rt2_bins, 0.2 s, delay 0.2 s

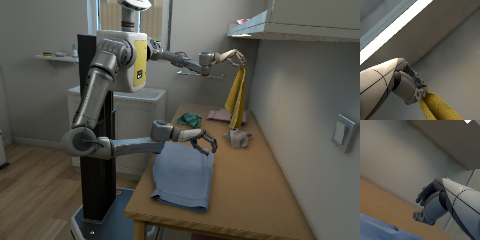R 516 -259 903, 71 0 -71, 70 -8 71, 24, tips 15 31 134, 25 71 135, 6 71 135, -11 71 132. L 665 286 1225, 86 0 -50, -50 14 -86, 0, tips 16 -36 133, 25 -50 134, 8 -52 136, -11 -51 132. Base. Camera 480 -1223 1363, -10 94 -33, 99 14 8

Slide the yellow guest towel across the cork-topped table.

0 128 128 128 128 128 128 196 128 128 128 128 128 128 128 128 128 128 128 128 128 128 128 128 128 128 255 128 128 128 128 128 128 128 128 128 128 128 128 128 128 128
